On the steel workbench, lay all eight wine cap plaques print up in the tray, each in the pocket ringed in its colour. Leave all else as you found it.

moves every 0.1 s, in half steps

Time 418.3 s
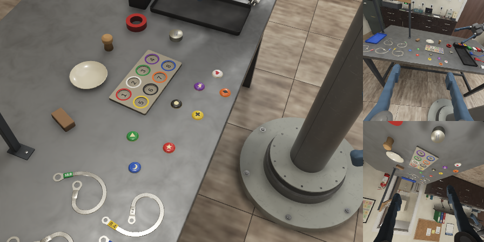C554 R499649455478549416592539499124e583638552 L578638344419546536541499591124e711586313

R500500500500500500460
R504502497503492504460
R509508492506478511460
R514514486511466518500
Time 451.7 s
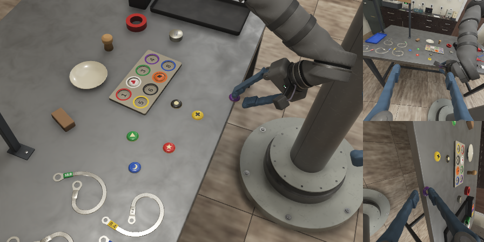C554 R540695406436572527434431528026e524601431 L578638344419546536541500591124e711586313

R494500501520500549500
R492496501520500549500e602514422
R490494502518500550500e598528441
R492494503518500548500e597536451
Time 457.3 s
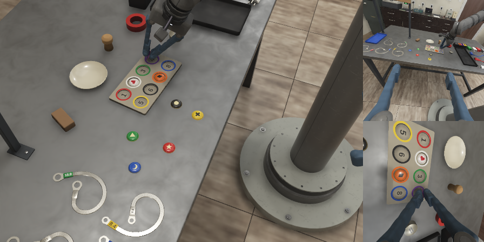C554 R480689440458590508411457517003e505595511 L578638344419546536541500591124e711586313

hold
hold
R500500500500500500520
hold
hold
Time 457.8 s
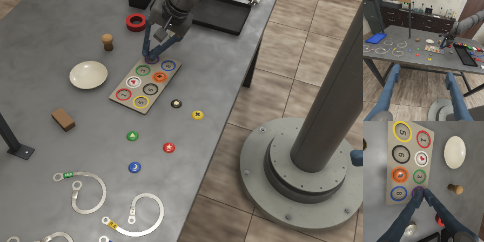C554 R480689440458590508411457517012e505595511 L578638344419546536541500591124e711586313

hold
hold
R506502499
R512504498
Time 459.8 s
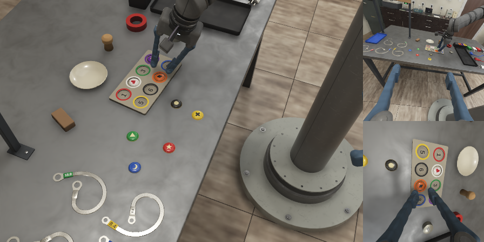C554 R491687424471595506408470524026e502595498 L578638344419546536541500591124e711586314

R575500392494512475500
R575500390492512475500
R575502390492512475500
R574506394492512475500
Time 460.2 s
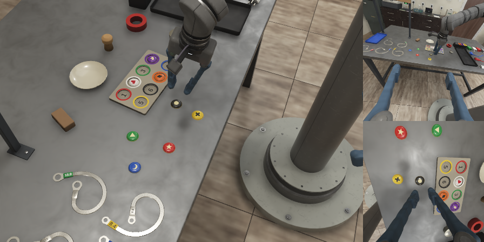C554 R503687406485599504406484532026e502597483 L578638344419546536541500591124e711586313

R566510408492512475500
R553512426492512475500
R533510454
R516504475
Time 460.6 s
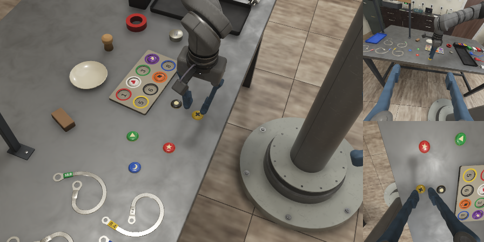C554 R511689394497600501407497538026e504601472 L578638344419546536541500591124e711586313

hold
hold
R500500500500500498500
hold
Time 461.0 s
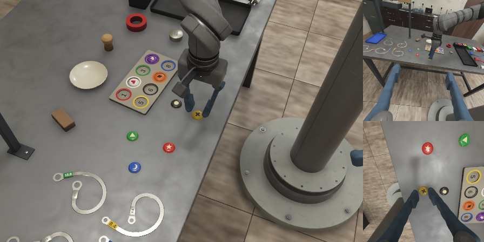C554 R513689392499600500408499538026e505601472 L578638344419546536541499591124e711586313

hold
hold
R500518502
R500532502
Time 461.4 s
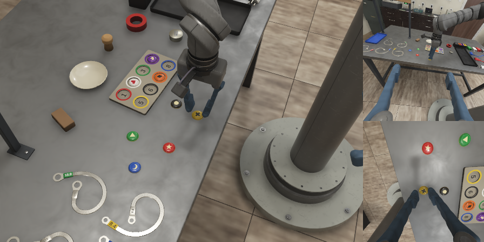C554 R513689392500600500408500538026e505601472 L578638344419546536541499591124e711586313

R500536502
R502528500
R513514496
R529506489
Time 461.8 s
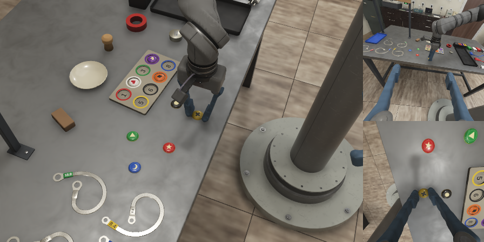C554 R513694392500600500408500538026e506604471 L578638344419546536541499591124e711586313

R546502482
R557502478
R561502478
R555502479
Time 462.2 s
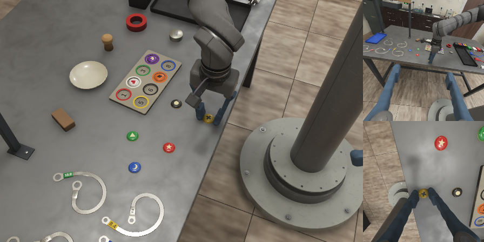C554 R521694389500600500408500538025e507605468 L578638344419546536541500591124e711586313

R546502482
R538502485
R527500489
R519500493
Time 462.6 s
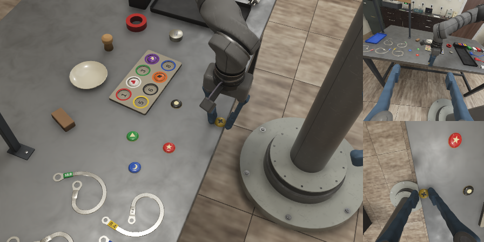C554 R527694386500600500408500538026e508605464 L578638344419546536541500591124e711586314

R511500494
R508500497
R504502497
hold
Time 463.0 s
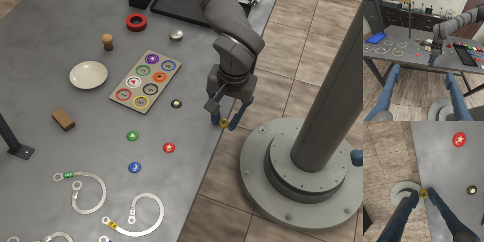C554 R529694386500600500408500538026e508605463 L578638344419546536541499591124e711586314

hold
R496496501
R494490503500500502500
R500488502507500515500
R510488500511500531500
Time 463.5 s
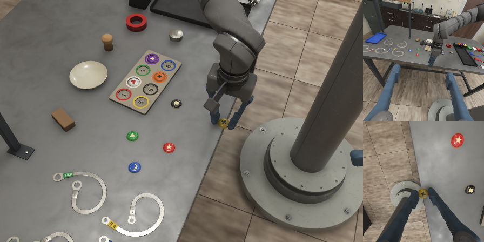C554 R528693386498600501408498539026e508605463 L578638344419546536541500591124e711586313

R515494495517500542500
R513496496518500548500
R510500496518500550500
R510504496520500549500
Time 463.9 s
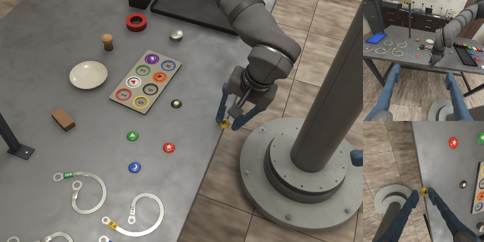C554 R530692385478597509410476537026e512601449 L578638344419546536541500591124e711586313

R508506497520500549500
R506506497520500549500
R504506497518500550500
R502506498518500550500
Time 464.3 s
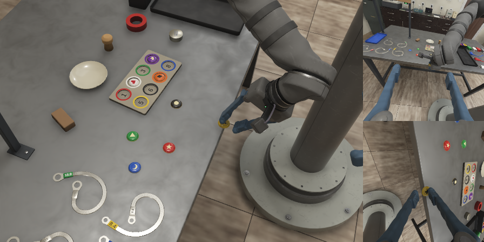C554 R532694385450584521423445532026e523600432 L578638344419546536541500591124e711586313

R500506498518500550500
R496504501520500549500e592528430
R494500501520500549500e590542444
R492498503520500549500e589554461
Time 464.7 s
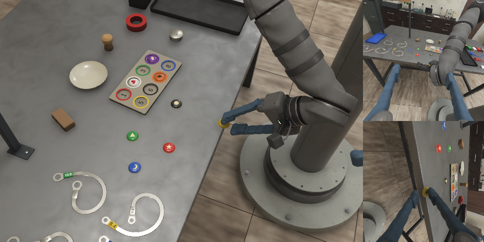C554 R531695385429564530441423525026e537604420 L578638344419546536541500591124e711586313

R492494503518498550500e588558469
R492494503518498550500e591556473
R490492504518498550500e592560482
R490492504518498548500e589560489
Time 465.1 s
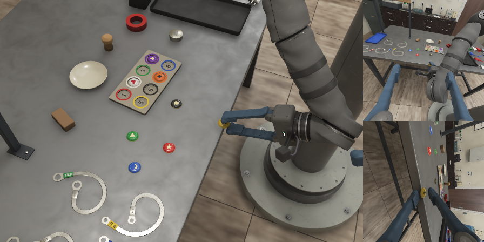C554 R529694386415538536465408515026e551614415 L578638344419546536541500591124e711586313

R494494501514498534500
R496496501
hold
hold
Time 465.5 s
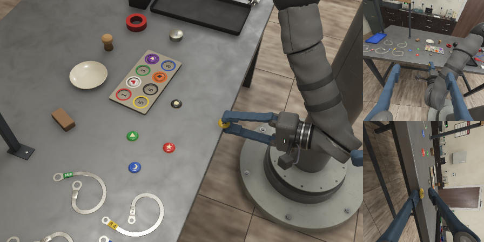C554 R529693386410523537479403509027e560619414 L578638344419546536541499591124e711586313

hold
R496498501500500500480
hold
hold
hold
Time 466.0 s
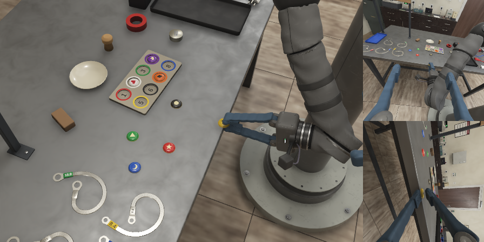C554 R529693386410523537478403509012e560619414 L578638344419546536541499591124e711586313

hold
hold
hold
R496500501500500500497
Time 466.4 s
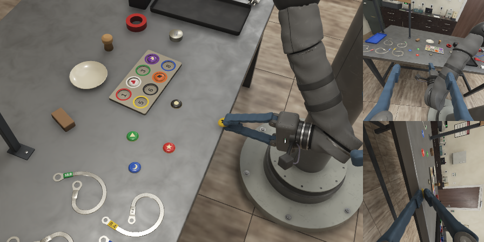C554 R529693386410523537478403509003e560619414 L578638344419546536541499591124e711586313

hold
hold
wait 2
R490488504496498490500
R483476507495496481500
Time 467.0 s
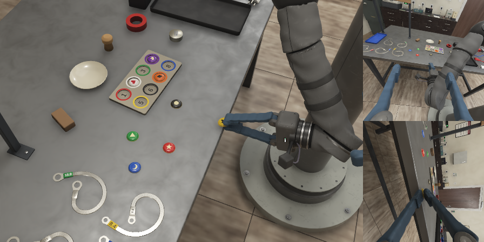C554 R529692386410525537476403509003e559618414 L578638344419546536541499591124e711586313

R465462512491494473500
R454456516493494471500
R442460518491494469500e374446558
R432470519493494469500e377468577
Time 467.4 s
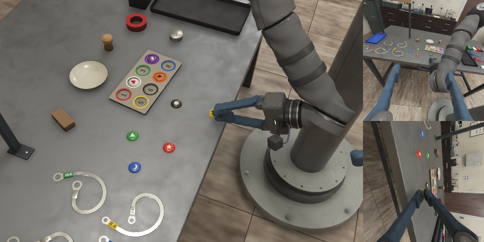C554 R523686388414539532463408512003e540607418 L578638344419546536541499591124e711586314

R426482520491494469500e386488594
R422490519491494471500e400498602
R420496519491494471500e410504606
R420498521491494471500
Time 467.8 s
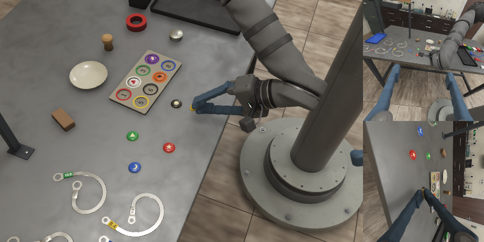C554 R509684392422557526445418515003e523606435 L578638344419546536541499591124e711586313

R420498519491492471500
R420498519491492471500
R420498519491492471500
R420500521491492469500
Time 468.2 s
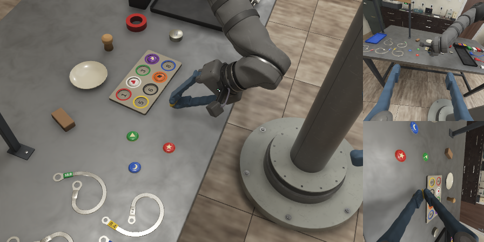C554 R496684396432571520431429517003e512605451 L578638344419546536541499591124e711586314

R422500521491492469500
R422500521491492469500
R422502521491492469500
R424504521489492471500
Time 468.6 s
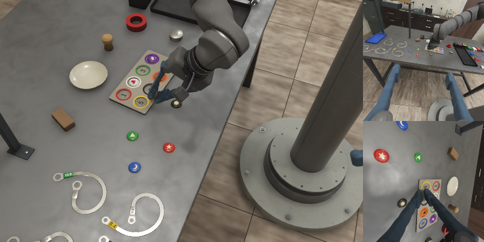C554 R484684399445582514419443517003e506602466 L578638344419546536541499591124e711586314

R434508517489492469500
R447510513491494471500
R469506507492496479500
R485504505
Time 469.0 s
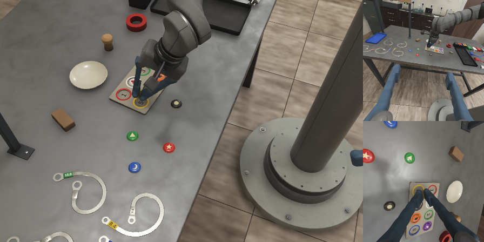C554 R476686401457590508412456517003e504600475 L578638344419546536541499591124e711586313

R494500503497498496500
hold
R500500500
hold
R500506500
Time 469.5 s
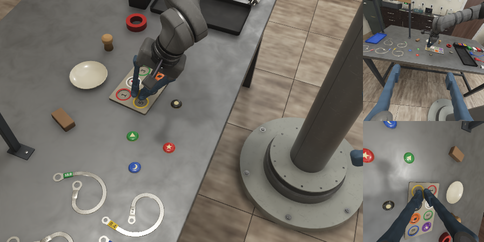C554 R475686402458590507411457517003e504600476 L578638344419546536541500591124e711586313

R500514500
R498518500
R498516500
R496512501
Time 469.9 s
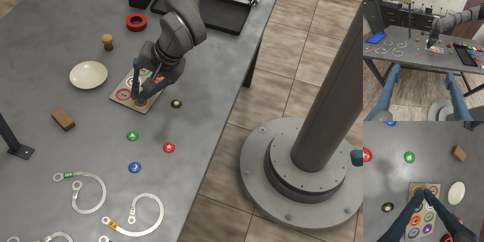C554 R475688402458590508411457517003e504601476 L578638344419546536541500591124e711586313

R496508501
hold
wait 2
R500500500500500500520
hold
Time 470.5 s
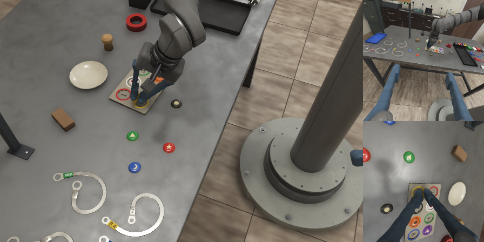C554 R474689402458590507411457517003e504602476 L578638344419546536541499591124e711586313

hold
hold
hold
hold
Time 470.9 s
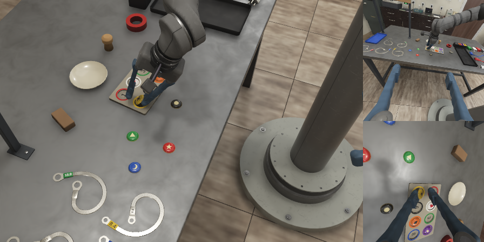C554 R474689402458590507411457517026e504602476 L578638344419546536541499591124e711586313

hold
R506502499
R512504498
R516506497
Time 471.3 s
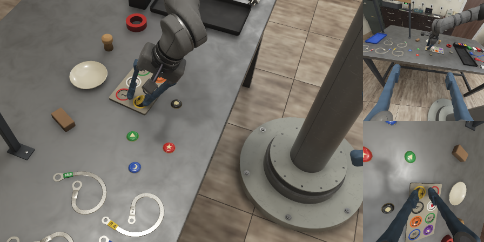C554 R475689402458590507411457517026e504602476 L578638344419546536541499591124e711586313

R516504497
R516502497
R516500497
R504500499
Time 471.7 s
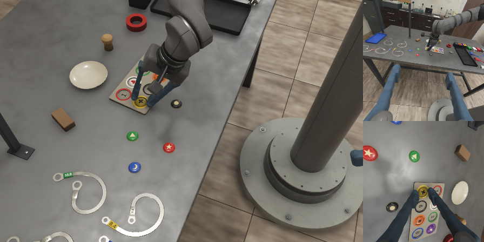C554 R478690401458590507411457517026e505603475 L578638344419546536541499591124e711586313

R490500502
R480500503
R480498503
R488490502
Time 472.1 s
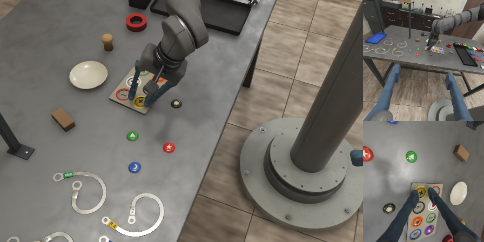C554 R476690402458590508411457517026e505603475 L578638344419546536541499591124e711586313

R498482500500502498500
R520482499498506488500
R544488499494512477500
R567494499490516467500
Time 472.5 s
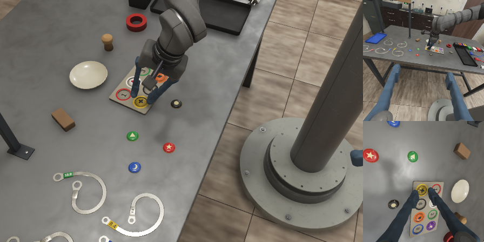C554 R479687402465593507409464521026e504601476 L578638344419546536541499591124e711586314

R579498499490518463500
R585504500490518463500
R585508500489518461500
R577510497489518461500
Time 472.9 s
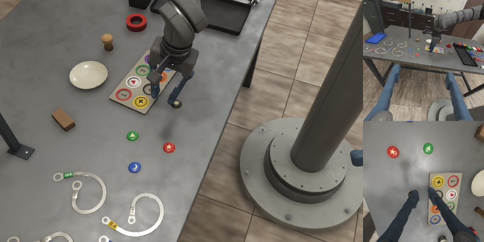C554 R493688401485599503407485532026e504601479 L578638344419546536541499591124e711586313

R560510498490516463500
R540508497493512473500
hold
hold
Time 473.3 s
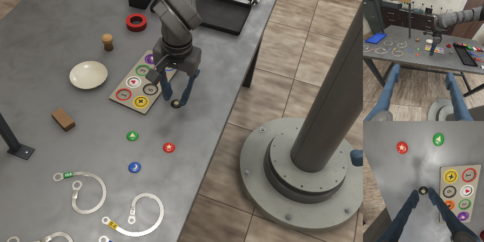C554 R499689401499600500408499538026e504603482 L578638344419546536541499591124e711586313

hold
hold
R500518502
R500532502
R501536504
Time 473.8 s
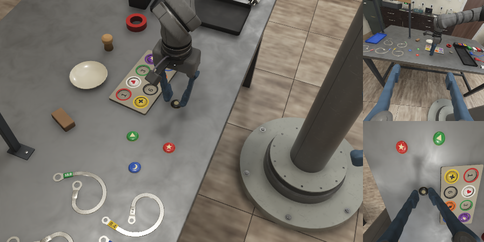C554 R499691401500600500408500539026e504604481 L578638344419546536541499591124e711586313

R504528501
R515514495
R532506486
R559502476
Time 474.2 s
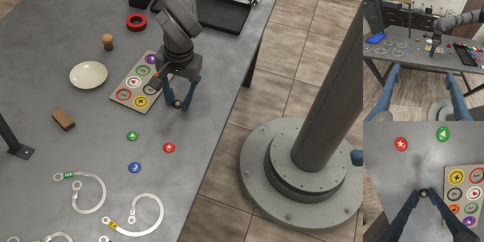C554 R501694401500600500408500539025e505606481 L578638344419546536541500591124e711586313

R583502466e504502465
R597502461
R601502461
R595504464
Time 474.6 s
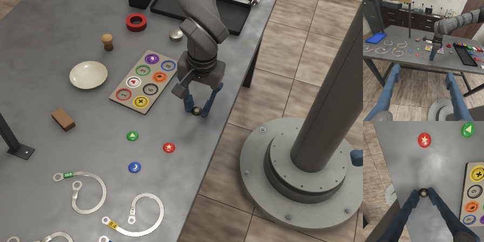C554 R515694395500600500408500538026e506606475 L578638344419546536541500591124e711586313

R584502468
R568502472
R553502479
R538502485
